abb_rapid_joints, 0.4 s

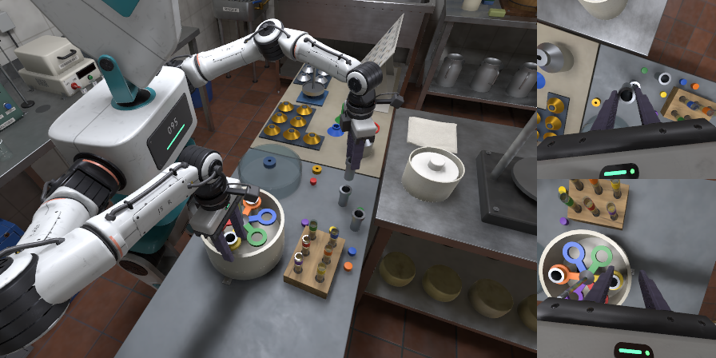R joints 131 50 -113 131 108 -80 84, 348 -190 1031, 12 -1 -99, -16 -99 -1, 54. L joints 113 15 -115 56 115 -86 55, 602 145 1040, 6 3 -100, 31 -95 -1, 37. Torso joints 368. Base. Camera 537 -521 1654, -19 65 -73, 97 23 -4
T_ROB_R: MoveAbsJ [130.7,50.1,-113.3,131.1,108.4,-80.0,84.1], vmax, fine, tool0;
T_ROB_R: g_MoveTo 54.3;
T_ROB_L: MoveAbsJ [112.6,14.7,-114.7,56.5,115.0,-85.6,54.7], vmax, fine, tool0;
T_ROB_L: g_MoveTo 37.1;
Set_torso [367.8];
Set_base [0.0,0.0,0.0];

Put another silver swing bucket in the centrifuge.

T_ROB_R: MoveAbsJ [131.7,54.2,-117.4,128.2,103.2,-81.5,86.2], vmax, fine, tool0;
T_ROB_L: MoveAbsJ [118.3,14.3,-111.0,70.5,116.7,-86.5,66.8], vmax, fine, tool0;
T_ROB_L: g_MoveTo 31.3;
Set_torso [368.8];
